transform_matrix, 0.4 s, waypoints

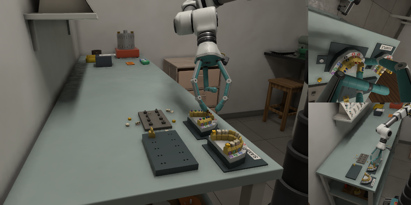R 351 -42 65, 11 55 -83, 11 82 56, 49, tips 0 53 154, 17 10 200, -17 9 200. Base. Camera 606 518 311, -15 -92 -36, -99 16 -1
matrix: -0.988 0.110 0.110 0.351 0.152 0.819 0.554 -0.042 -0.029 0.564 -0.826 0.065; gripper: 0.049; thumb: 0.000 0.053 0.154; index: 0.017 0.010 0.200; middle: -0.017 0.009 0.200
base: 0.000 0.000 0.000

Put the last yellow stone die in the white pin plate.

matrix: -0.842 -0.531 0.089 0.387 -0.464 0.799 0.382 -0.029 -0.275 0.281 -0.920 0.072; gripper: 0.048; thumb: 0.000 0.054 0.154; index: 0.017 0.009 0.200; middle: -0.017 0.010 0.200
